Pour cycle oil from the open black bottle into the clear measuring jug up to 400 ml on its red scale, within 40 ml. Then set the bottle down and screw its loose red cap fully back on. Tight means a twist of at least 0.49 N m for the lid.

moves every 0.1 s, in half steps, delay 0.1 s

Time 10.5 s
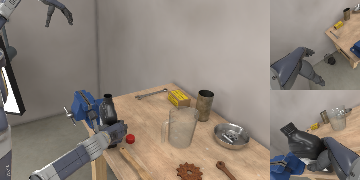C530 R479660453470541586594500533068t515504625i521588626m504587626r488587622l472589609e430635333 L408585558500600500413500451096t515512623i521394624m504394625r487393622l472396602e343586509

Rt500503500i500497500m500495500r500495500l500496500
Ri500497500m500495500r500495500l500496500
Rt500502500i500497500m500495500r500495500
Rt500503500i500496500m500495500r500495500l500496500
Rm500495500r500495500l500496500
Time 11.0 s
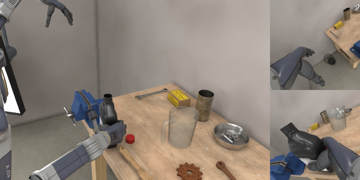C530 R479660453470541586594500533059t515507625i521583626m504579626r488580622l472581610e430635333 L408585558500600500413500451096t515512623i521394624m504394625r487393622l472396602e343586509

Rt500503500i500496500m500494500r500495500
Rt500498500i500495500m500500499r500495500l500496500
Ri500495500r500501500l500496500
Ri500494500l500496500
R497500497i500493499l500496500
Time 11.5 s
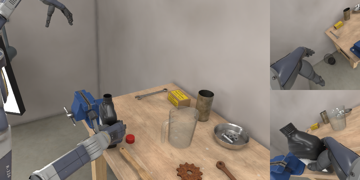C530 R479660453470541586594500533056t515506625i521577626m504577625r488576622l472575610e430635333 L408585558500600500413500451096t515512623i521394624m504394625r487393622l472396602e343586509

Rt500505500i500496499m500499500r500499500l500501500
Rt501521498i500489497m500495499r500497499l500499500
Rt502536494i500483496m500491498r500495499l500499500
Rt502539492i499480495m500491498r500495499
R501498496t502540491i499476494m500489498
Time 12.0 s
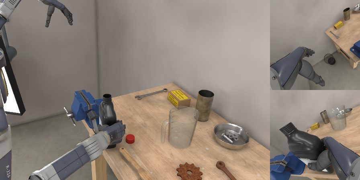C530 R479660453470541586594500533051t515509625i521575625m504575624r488575621l472574610e430635333 L408585558500600500413500451096t515512623i521394624m504394625r487393622l472396602e343586509

Ri499475494m500488498l501498500
Rr500496500
Rt502540490i500476494r500496500l501498500
hold
Rr500495499l500498500
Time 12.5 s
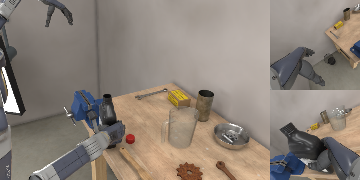C530 R479660453470541586594500533050t515509625i521573626m504574625r487574622l473573610e431634332 L408585558500600500413500451096t515512623i521394624m504394625r487393622l472396602e343586509

hold
Li501500500r500508501l500501501
Li502500500m501500500r500538496l502520507
Li502500500m502500500r502563471l505552498
Lr502554450l507563471
Lr502527451l505542452
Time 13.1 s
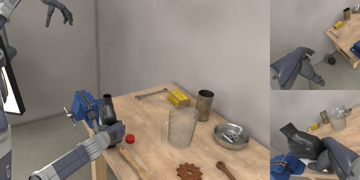C530 R479660453470541586594500533050t515509624i522573626m504573625r487573621l472573610e431634332 L408585558500600500413500451096t515512623i523395624m505394625r487433616l474419609e343586509

Lr501505473l502513461
Ll500500482
Lr501500498
R501488498 L510506486t500492501i501511501m500508500r500500498l501500498
R501466498 L527518466t500488501i501515501m500512500
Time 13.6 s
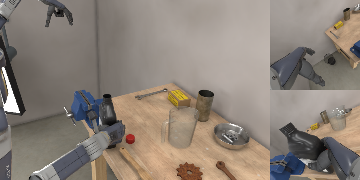C530 R479660453470541586594500533050t515509624i522573626m504573625r487573621l472573610e431634332 L408585558500600500413500451096t515512623i523394624m506394625r490460568l478462561e343586509

R503440497e488502505 L546530444t500488501i500513500m500512500
R507424489e498500499 L560540427500502500500t500488500i500504500m500512500
R521426476498500499500e504500501 L567546418500504500500t500494500i500505500m500505500
R541442463495500497500e504502507 L569548417500504500500t500495500m500505500
R553462454489500495500t505541491i499478494m501490497r501495499e505502514 L571548417500504500500t500495500i500503500
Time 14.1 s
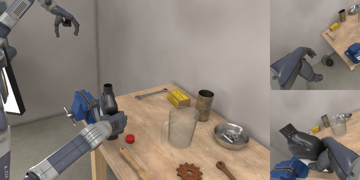C530 R481646451470542586594500533050t514508624i521573626m504573625r487574622l472573610e429635333 L422595543500600500412500452070t515496624i524410625m506411625r490460566l479461560e347595507

R560478452485500494500e512502516 L571548417500504500500t501485499i499506500m500507499r500499498l500500498
R562488452481498493500e532498504 L569550419501504498500t500496500i500503500m500502500r500499500l500500499
R563492450479498493500e556486482 L569550419501504498500t500503500i500499500l500500501
R565488451480500491500e573476467 L569548419500504500500r500500501l500500501
R568488452480502491500e579470465 L571546417500504500500
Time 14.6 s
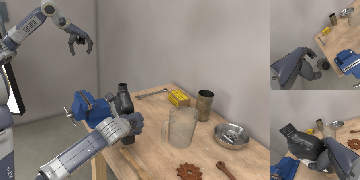C530 R498642439471557577594500535050t514508624i521573626m504574625r487573621l472573610e436634334 L442609521500600500411500455058t515488624i524416625m506415625r490459566l479461559e356605504

R569488456477500492500 L569548417500504500500
R570488460476500490500 L569548419501504498500
R571488467476500490500 L568548421501504498500e556514490
R571488473476500490500 L568550421500504500500e558510490
R574488478476500490500 L568550421500504500500e563510488
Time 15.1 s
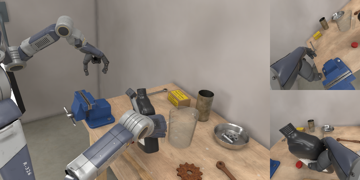C530 R518641427477575562594500535050t515508624i521573626m504574625r488573621l472573610e457624326 L462623498500600500409500459064t515492624i524413625m506414625r490460566l479461560e371611501

R575488480476500490500 L568548421501506498500e564510484
R576488485476500490500 L568548421e567508480
R577488489476500490500 L566548420500504500500
R576488495477500492500 L566548420
R575488497478500490500 L568548423501504498500
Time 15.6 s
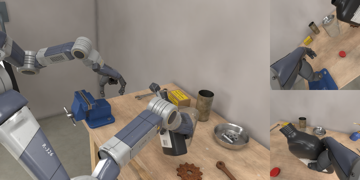C530 R540640422484589542593500536050t515509625i521573626m504573625r488573621l472573610e476610329 L482637476499600501407500463064t515492624i524413625m506414625r490460566l479461560e390613496

R575488499478498490500e551444542 L565552424e569496466
R575488499480500491500e548444548 L563558425499504498500e565494463
R568486499484500492500e537452549 L550560443
R554488500487500495500e528462544 L527562468
R539488500489500495500e519470538 L507556487
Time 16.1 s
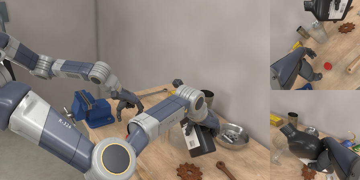C530 R562639421491597524593500537050t516509625i521573626m504574625r488573621l472572610e489596340 L500654455499600500406500466064t515492624i524413625m506414625r490460566l479461560e407613486

R525490500493500496500e513478530 L499544498501502498500
R513490499497500497500 L496526501
R502492499 L496508501
L496500501
hold
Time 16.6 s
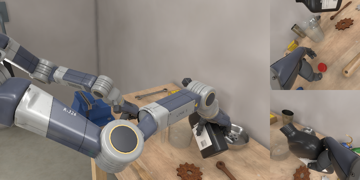C530 R570639421493598518593500537050t516509625i521573626m504574625r488573621l472572610e492592346 L502664453500600501406500467064t515492624i524413625m506414625r490460566l479461560e407616483

hold
hold
hold
R491492502t502541490i499477493m500489496l500498499 L493496502
hold
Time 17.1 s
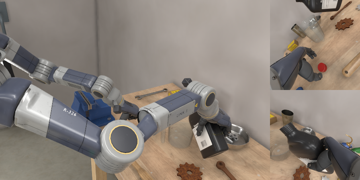C530 R570639421493598518593500537050t516509625i521573626m504573625r488573621l472572610e492592346 L502664454500600501406500467064t515492624i524413625m506414625r490460566l479461560e407616483

L494496500
hold
hold
L498526501t500498500i500502500m501501500
Rt501541490l500498500 L498552501498498499500t500494500m500502500
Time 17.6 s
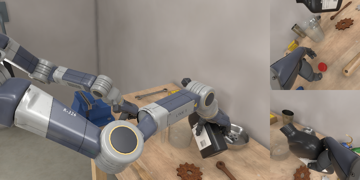C530 R569639421493598518593500537050t516509625i521573626m504573625r488573621l472572609e492592346 L501664454500600501406500467064t515492624i524413625m506414625r490460566l479461560e406616483

L496554501t501482499i499508500m500508499r500500498l500499498
L496542501t500495500i500505500m500505500r500501500l501500500
L496530501i500505500m500504500r500500501
L496518501r500500501l500500501
L496508499i500501500
